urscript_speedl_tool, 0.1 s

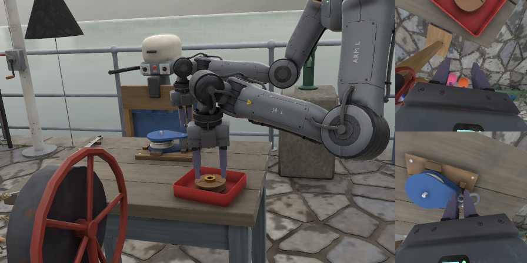R -66 396 1348, 0 100 0, 98 0 19, 16. L 10 375 849, 0 100 0, 100 0 -5, 50. Base. Camera 507, -2 30 95, 100 6 0

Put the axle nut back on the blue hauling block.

speedl(in_tool([0.053, -0.138, -0.019, 0.01, 0.02, -1.93]), a=5) # right
rq_move(255) # right
speedl(in_tool([0.000, 0.000, 0.000, 0.00, 0.00, 0.00]), a=5) # left
rq_move(118) # left
set_base([0.000, 0.000, 0.00])
